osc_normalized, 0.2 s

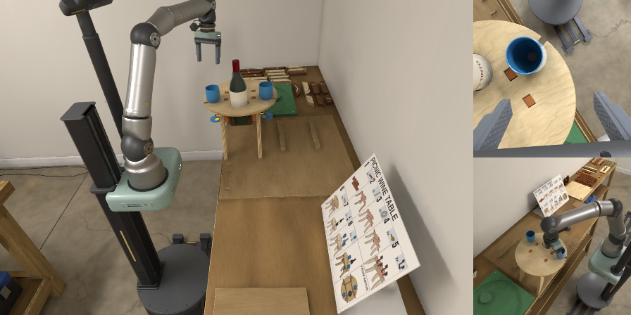R 278 436 422, -8 -17 -98, -89 45 0, 88. Base. Camera 501 -913 929, -8 78 -62, 100 4 -8

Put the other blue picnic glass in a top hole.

done
